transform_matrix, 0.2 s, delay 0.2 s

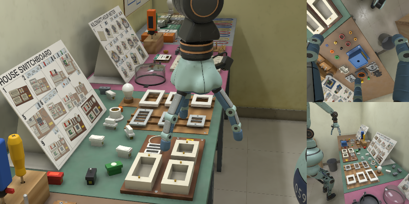R 345 7 247, 0 0 -100, 0 100 0, 142, tips 0 -82 147, 71 41 147, -71 41 147. Base. Camera 571 689 611, -19 -90 -39, -98 22 -3
matrix: -1.000 0.000 0.000 0.345 0.000 1.000 0.000 0.007 0.000 0.000 -1.000 0.247; gripper: 0.142; thumb: 0.000 -0.082 0.147; index: 0.071 0.041 0.147; middle: -0.071 0.041 0.147
base: 0.000 0.000 0.000

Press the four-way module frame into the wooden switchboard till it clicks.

matrix: -0.989 0.151 0.001 0.347 0.151 0.989 0.002 -0.074 0.000 0.002 -1.000 0.227; gripper: 0.117; thumb: 0.000 -0.067 0.146; index: 0.056 0.032 0.146; middle: -0.056 0.032 0.146
